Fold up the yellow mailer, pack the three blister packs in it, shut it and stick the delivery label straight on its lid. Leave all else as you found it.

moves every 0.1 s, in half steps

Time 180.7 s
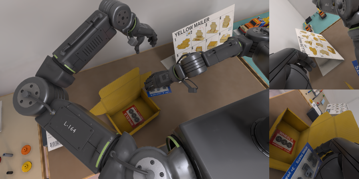C562 R516647330494597525403501475081t512489603i518586605m503585605r489581602l476581589e610607357 L503608355501600499416500446056t513495604i518427605m503426605r489426602l477424591e437583289

R413568437500458502500e411552486
R413570437500460502500e410546481
R413570437500460502500
R412570439500460502500
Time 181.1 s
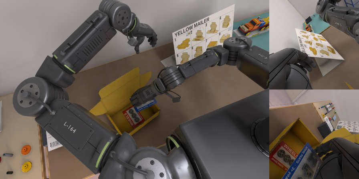C562 R500660319488597523412501452081t512489603i518586605m503585605r489581602l476581589e593615354 L503608354501600499416500446056t513495604i518427605m503426605r489426602l477424591e437583289

R416564442500462502500
R442544459500474502500
hold
hold
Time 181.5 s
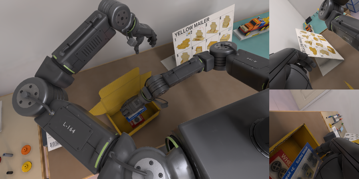C562 R490667312485597521420500440081t512489603i518586605m503585605r489581602l476581589e581618351 L503608354501600499416501446056t513495604i518427605m503426605r489426602l477424591e437583289

hold
hold
R502522500
R502546500
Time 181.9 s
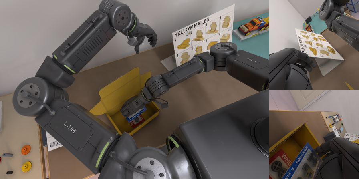C562 R490669313484597521420500440081t512489603i518586605m503585605r489581602l476581589e581618350 L503608354501600499416501446056t513495604i518427605m503426605r489426602l477424591e437583289

R502564500
R502568500
R504568500
R504564498t499511503i499494502
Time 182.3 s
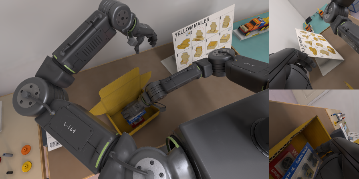C562 R490681313484597521420500440081t512489603i518586605m503585605r489581602l476581589e582624347 L503608354501600499416500446056t513495604i518427605m503426605r489426602l477424591e437583289

R502550498
R502534498t500509502i500496501m500497500
R502518498t501503501i500499500m500499500
Rt501500500i500501500m500501500r500501500
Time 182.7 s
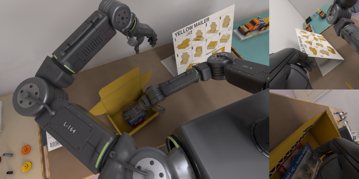C562 R490687313484597521420500440081t512487602i517586605m503584605r489581602l476581589e582627345 L503608354501600499416501446056t513495604i518427605m503426605r489426602l477424591e437583289

Rt501500500i500502500m500502500r500502500l500501499
Rt500499499i500503499m500503500r500503500l500502499
Rt500499499i500503499m500503500r500503500l500503499
Rt500496497i500504498m500504500r500504500l500503499
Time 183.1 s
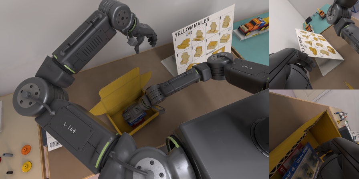C562 R490687313484597521420500440081t512485601i517589604m503588605r489584602l476584588e582627345 L503608354501600499416501446056t513495604i518427605m503426605r489426602l477424591e437583289

Rt500497498l500502499
Rt500499500i500503499m500506498r500507499l500506497
Rt502502501i500504498r500509498
Rm500503498l501504497
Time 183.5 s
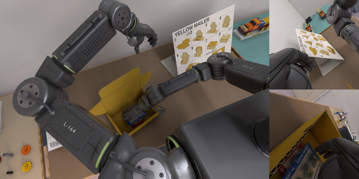C562 R490687313484597521420500440081t513484601i517591603m503593604r489592601l476588586e582627345 L503608354501600499416501446056t513495604i518427605m503426605r489426602l477424591e437583289

Rt500502500
Rt500501500i500503498
Rl499503498
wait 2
R504456502l499504498 L476514495500484500500t500505500i500495500m500495500r500495500l500496498
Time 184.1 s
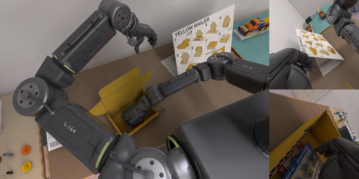C562 R490687313484597521420500440081t514486601i517590604m503593603r489594600l477587586e582627345 L503608354501600499416501446056t513495604i518427605m503426605r489426602l477424591e437583289

R509414507 L451528490500470500500i500494500m500494500
R530390516498506500500e529446544 L431538488500460500500r500495500
R556400525494512499500i501504498l500502499 L427540487500458500500
R586426538492516499500 L427540487500456502500t500501500
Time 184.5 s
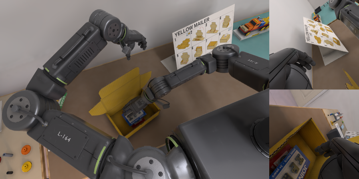C562 R494671315485597520418499442081t514486601i517590604m503593603r489594600l476591584e587620351 L493614353502600499429501430066t512500604i518421605m503421605r489421602l477423591e432585280

R605452546490518499500 L429542490500456502500
R617474550490520499500i500504498l500501499 L429542490500456502500
R619482548490520499500t499500500l500500499 L429542488500456502500
R619486548490520499500 L427540487500456502500
